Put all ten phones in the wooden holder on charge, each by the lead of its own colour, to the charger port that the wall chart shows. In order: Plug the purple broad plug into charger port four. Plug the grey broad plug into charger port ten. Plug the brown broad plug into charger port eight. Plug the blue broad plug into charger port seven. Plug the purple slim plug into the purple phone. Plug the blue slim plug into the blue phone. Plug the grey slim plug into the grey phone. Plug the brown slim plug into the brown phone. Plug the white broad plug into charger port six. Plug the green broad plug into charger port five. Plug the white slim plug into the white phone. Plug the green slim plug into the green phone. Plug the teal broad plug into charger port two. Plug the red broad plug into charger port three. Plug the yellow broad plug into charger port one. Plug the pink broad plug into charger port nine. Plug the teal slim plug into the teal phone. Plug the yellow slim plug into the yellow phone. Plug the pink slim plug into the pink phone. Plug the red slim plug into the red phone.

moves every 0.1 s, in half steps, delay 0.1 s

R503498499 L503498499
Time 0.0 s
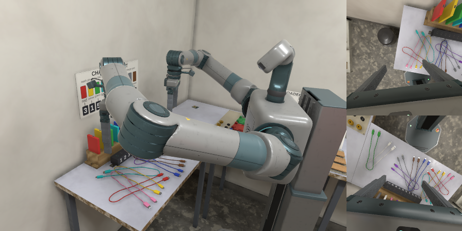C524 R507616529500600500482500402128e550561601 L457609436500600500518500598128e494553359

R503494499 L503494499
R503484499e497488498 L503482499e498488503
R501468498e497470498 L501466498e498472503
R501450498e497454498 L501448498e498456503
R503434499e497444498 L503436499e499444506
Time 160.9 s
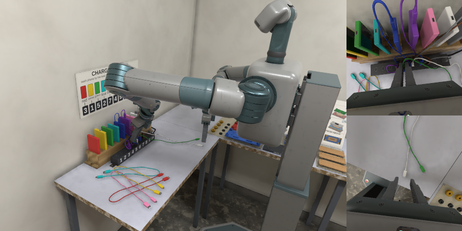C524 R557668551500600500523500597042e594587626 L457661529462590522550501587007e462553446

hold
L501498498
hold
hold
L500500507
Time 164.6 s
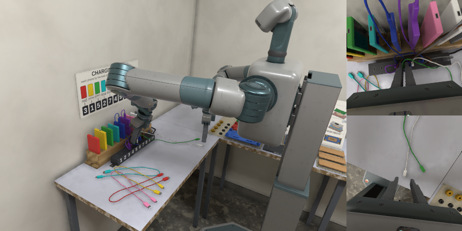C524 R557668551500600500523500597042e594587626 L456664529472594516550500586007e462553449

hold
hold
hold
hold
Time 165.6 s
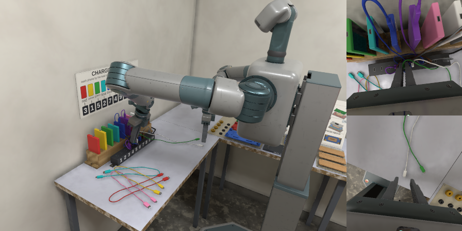C524 R557668552500600500523500597042e594587626 L456663529472595516550500587007e462552448

L506482494515500525500
L507486497514500523500e499504495
L504490498
L501494498507500509500
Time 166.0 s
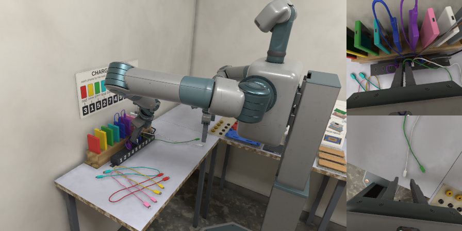C524 R557668551500600500523500597042e594587626 L457661529462590522550500587007e462552447

hold
hold
hold
hold
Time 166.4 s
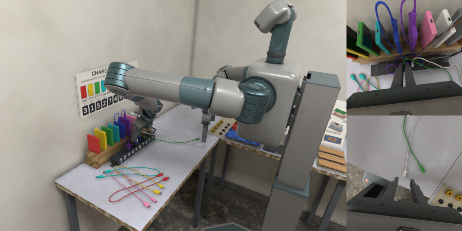C524 R557668551500600500523500597042e594587626 L457661529458588524550500587007e462552446

L515502490
L525504485
L525510485
L518512490
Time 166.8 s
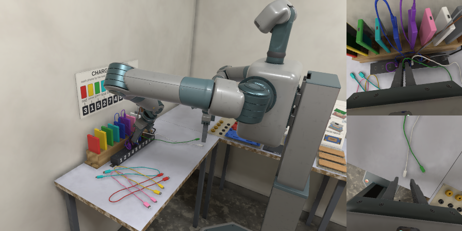C524 R557668551500600500523500597042e594587626 L459661528459588525550499587007e462553446

L509514493
L505512496
hold
L501504498
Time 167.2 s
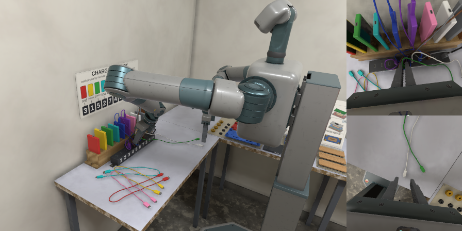C524 R557668551500600500523500597042e594587626 L460663527458588524550500587007e462555446

L496500502
L490500505
L486498508
L483498509
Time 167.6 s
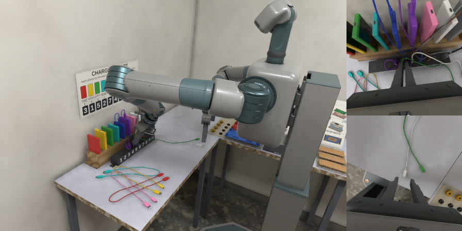C524 R557668551500600500523500597042e594587626 L459664528459588524550500587007e462555446

L483498509
L483498509
L484498507
L487498506
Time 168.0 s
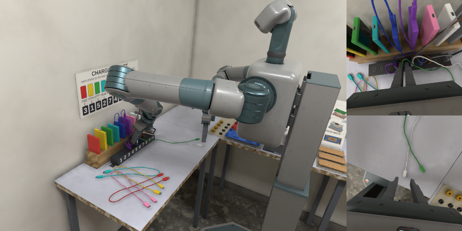C524 R557668551500600500523500597042e594587626 L457664529459588524550500587007e462555447

L495500501
L501500498
L506502494
L509502493
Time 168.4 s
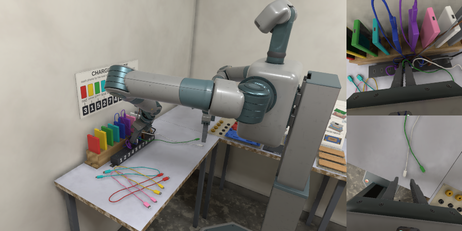C524 R557668551500600500523500597042e594587626 L456663530458588524550500587007e462555447

L507504492
L506506494
L505508496
L505508496
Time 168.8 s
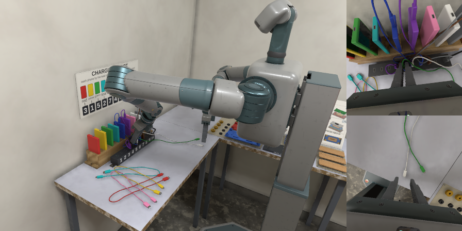C524 R557668551500600500523500597042e594587626 L457664529458587525550499587007e462555447

hold
L506504494
L506504494498500496500
L506504494495500490500e500506500
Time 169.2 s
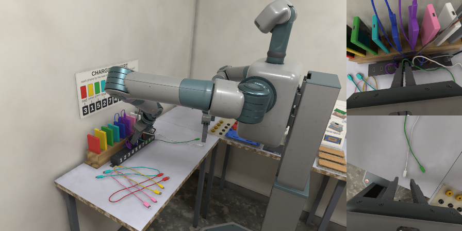C524 R557668551500600500523500597042e594587626 L457664529458587525550500587007e462556447

L502506497487500478500e499508497
L501508498483500471500
L500510500484500472500
L500510500487500478500
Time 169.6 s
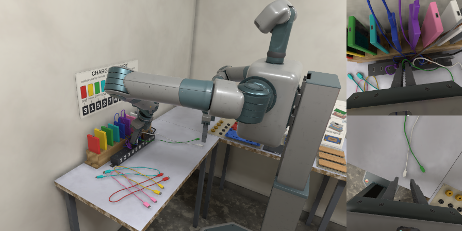C524 R557668551500600500523500597042e594587626 L456664529467593519550500587007e462556446

hold
L501508498497500493500
hold
L502508497
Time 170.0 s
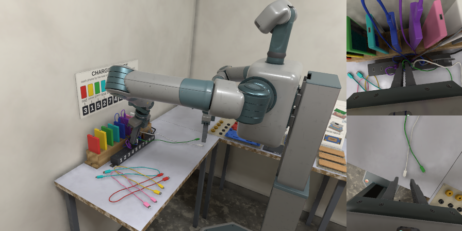C524 R557668551500600500522500597042e594587626 L456665529473595515550500587007e462555448

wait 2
L504514498
L502520497
L502528497
L502530497
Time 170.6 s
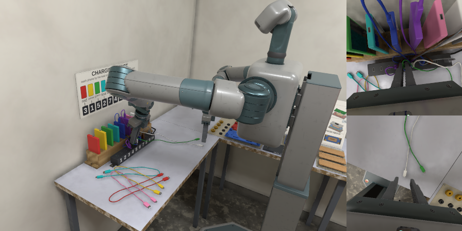C524 R557668551500600500523500597042e594587626 L456665529473595515550500587007e462556448

L502530497
L502528497
L502514497
L502498497
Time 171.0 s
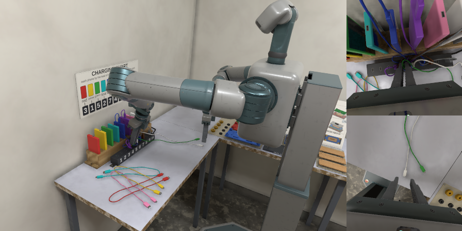C524 R557668551500600500523500597042e594587626 L456666529473595515550500587007e462557448

L504494498
hold
hold
hold
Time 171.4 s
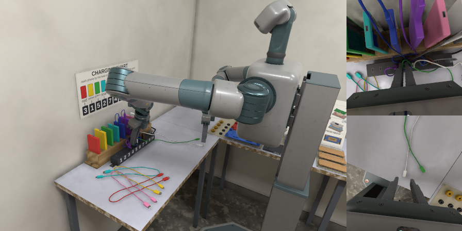C524 R557668552500600500523500597042e594587626 L456666529474595515550500587007e462557448

hold
R501508498500502500482 L504494498500500500511
R501520498
R499538497500504500500 L505484496
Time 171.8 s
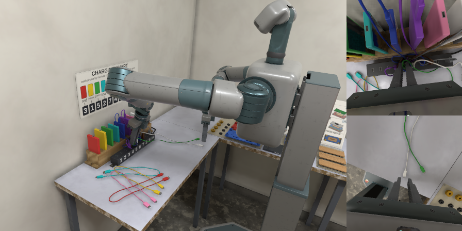C524 R557669552500600500523500597024e594587626 L456666530474595515550500587018e462557448

R498550496500506500500 L507476492
R497552498 L514452488
R499544497500506500500 L526430483
R501528498 L548410471
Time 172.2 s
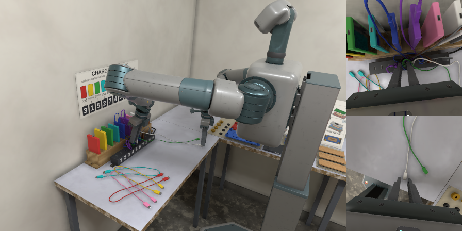C524 R556677551500600500526500597024e595593625 L458660528474595515550500587018e462552446

R502516497502502501500 L568400461501500498508
R501506498 L581402458502500497500e503430464
R501502498502500501476 L586412461502500492500e503440464
R501500498500500500500 L584432476506502487500e502454469
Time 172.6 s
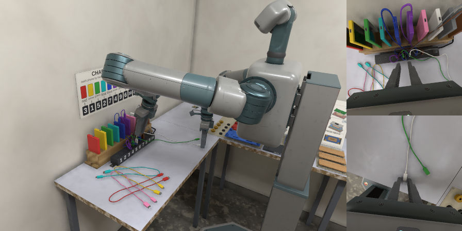C524 R557679551500600500527500596013e595594624 L469645523475595517550498587026e462541440

R501498498 L577452493510504480500
R501488498 L569468509514504476500
R498472499 L563476519516504473500
R488450500495494504500 L560480524519504472500
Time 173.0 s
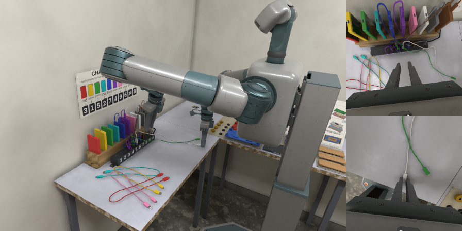C524 R557678551500600500527500596011e595594624 L479639522484596522551489586026e462538436

R472432500489484507500e509446520 L560482524520504470500
R443424498478470517500e529434529 L559480526520504470500
R413424497466454526500e545432530 L559480526520506470500
R387428497457442537500e561442530 L561480527519506472500
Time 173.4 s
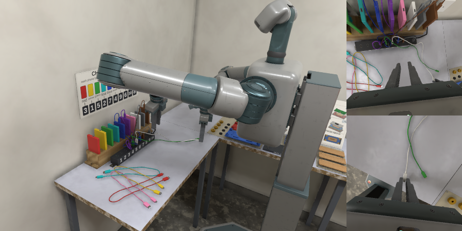C524 R551669551495600493517508598011e597588627 L488636527500595532549472582026e461542431

R373428498452436548500e564452525 L559480526519506472500
R368430502454436557500e558474516 L557480525519504472500
R370430503457440560500e545486511 L554480523518504474500
R374432504463444562500 L547484523517504475500
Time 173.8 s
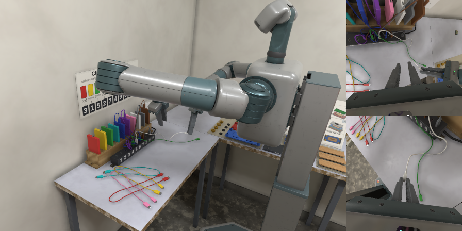C524 R530657551479590461473533591011e607579631 L498633532517589542546455577026e460547426

R377434503466450564500 L540490522515504479500
R378436501468454565500e506554490 L528498526513504482500
R382444499470460566500e497576482 L515508533508502486500
R395454493475466562500e482582475 L501520538
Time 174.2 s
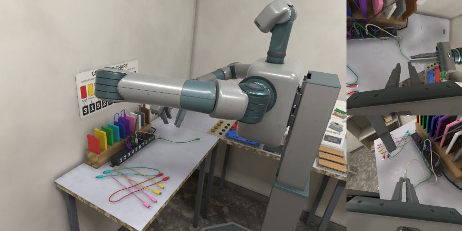C524 R513648551467573441443534575011e609581631 L503632535526584548542446573026e460551425

R418474485481476547500e475570476 L492526537503500495500
R442490479489486531500e473552479 L488526532
R469500481 L489518522
R486500485 L494510513
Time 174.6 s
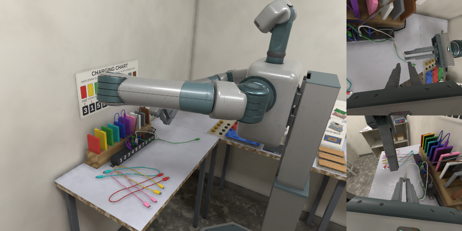C524 R499644549459557429426525562011e605593627 L502636542529582549541443572026e460557430

hold
hold
hold
hold
L497502501
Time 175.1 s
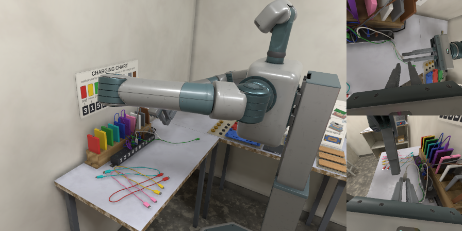C524 R499644548459557429426525562011e605594627 L501637543529582549541443572026e460557431

L492506505
L487510511
L482514517
L480516521
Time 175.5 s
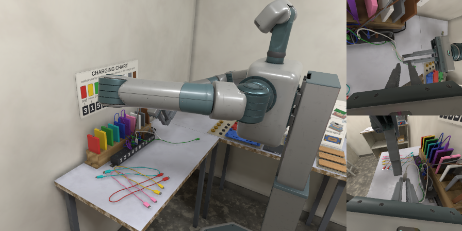C524 R499644548459557429426525562011e605594627 L499638544528582549541443572026e460559432

L481516519
L485512517
L489508510
hold
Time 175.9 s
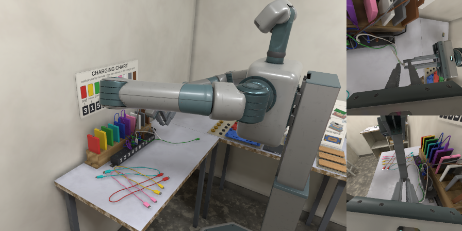C524 R499644548459557429426525562011e605594627 L497641547529582549541443572026e460561434

hold
hold
L501498498500500500474
hold
hold
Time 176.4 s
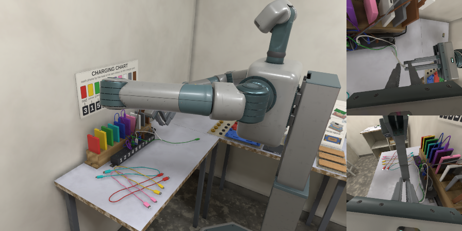C524 R499644548459557429426525562011e605594627 L496641548529582549541443572022e460561435

hold
hold
hold
R501498498500498500518
hold
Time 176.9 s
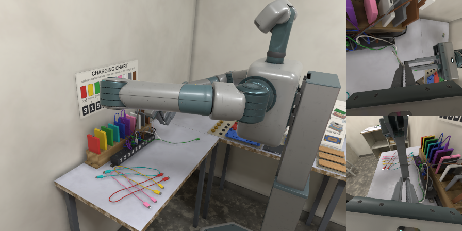C524 R499644548459557429426525562016e605594627 L496641548529582549541443572007e460561435

hold
hold
R507496504
R517492518502500501500
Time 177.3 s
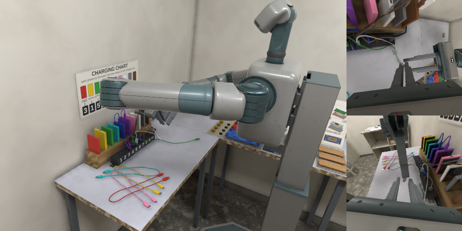C524 R499644549460557428425525562029e605594627 L496641548529582549541443572007e460561435

R539492535508502495500 L498496499500500504500
R570498554518506485500 L492492502497498510500
R604514560534508471500 L474484512490496524500e506446544
R633538562552512457500 L449470523483492544500e515412572
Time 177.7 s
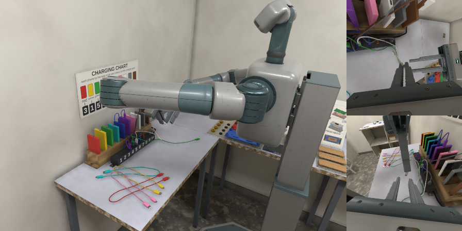C524 R505644554461562432427524564029e610591629 L495641548526584548542445572007e460561435

R653556560565516446500 L423454535476488563500e531378607
R662568560574520442500 L400442542471484579500
R663568563578524444512 L384434549470482585500
R659566561578524449500 L376434554474482582500
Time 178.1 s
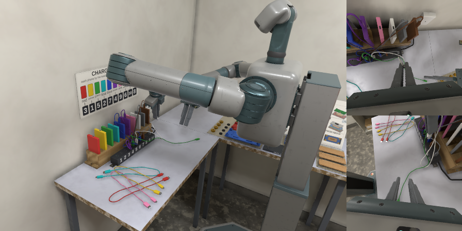C524 R532654565480592465441517579031e616577633 L481633555490593535552475582007e466540454

R640564554568522457500 L374450557480484568500
R609562540552516468500 L376474559486490547500
R573556525534510478500 L389498552492494528500
R542546511 L414514542
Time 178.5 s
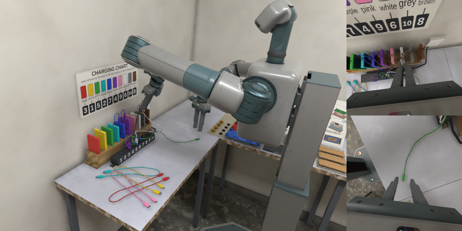C524 R550663572495600494451503587041e614578632 L464628563462589525551497586007e473533468

R520530502 L443516529
L468510514
R504506498 L487506506
hold
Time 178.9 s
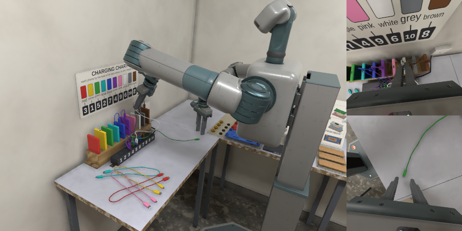C524 R553668573499600500453500588041e612581632 L455630568458588524550500587007e474537473

L498500499
hold
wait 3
L499510497
L498522499
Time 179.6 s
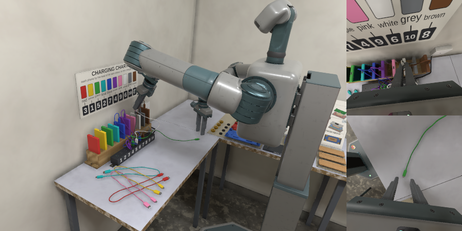C524 R553669573499600500453500588041e612581631 L454631568458587524550500587007e474538473

L498524499e503514511
L499520497e503512511
L502512497
L505506496
